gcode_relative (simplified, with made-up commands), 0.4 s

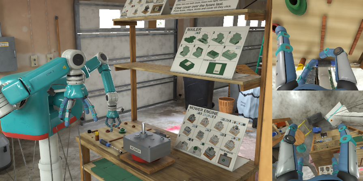R 388 -326 444, 0 1 -100, 0 100 1, 126, tips 0 -73 123, 72 0 123, 0 72 123, -72 0 123. L 172 483 101, 0 0 -100, 96 28 0, 15, tips 0 14 111, 93 0 111, 0 -14 111, -96 0 108. Base. Camera 906 -1187 751, -31 93 -21, 95 32 -2

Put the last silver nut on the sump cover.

T2 G91 G1 X-101.8 Y-6.4 Z-34.5 A0.0 B0.0 C-16.3 S15.0
